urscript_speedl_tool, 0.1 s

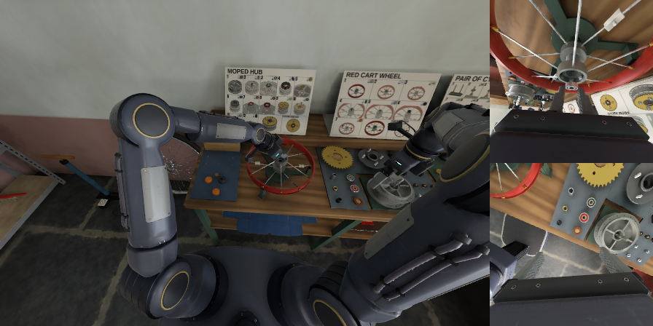R 456 463 302, 0 100 0, 90 0 43, 110. L 156 541 478, 60 75 28, -42 0 91, 24. Base. Head 5 52. Camera 679, 0 79 62, 100 0 0

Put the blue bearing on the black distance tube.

speedl(in_tool([0.003, -0.002, 0.000, 0.00, 0.00, 0.00]), a=5) # right
rq_move(1) # right
speedl(in_tool([0.014, -0.005, 0.012, 0.00, 0.00, 0.00]), a=5) # left
rq_move(255) # left
set_base([0.000, 0.000, 0.00])
set_head([0.00, 0.00])
